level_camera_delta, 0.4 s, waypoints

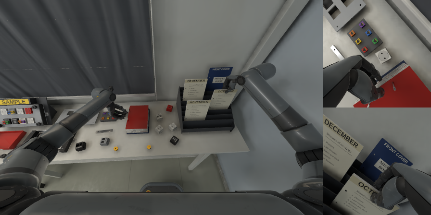R 406 454 518, 0 100 2, -4 -2 100, 3, tips 17 35 123, 24 54 124, 6 55 124, -13 56 121. L -268 629 465, 76 65 4, 65 -76 3, 15, tips 17 -31 123, 25 -63 125, 6 -63 124, -14 -63 121. Base. Head 0 50. Camera 721, 0 77 64, 100 0 0

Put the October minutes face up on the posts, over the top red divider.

R499433506496500500497t504532486i499483492m500490495r500496499 L495471500501500482503t500502500i500499499m500498500r500498500 B500500500
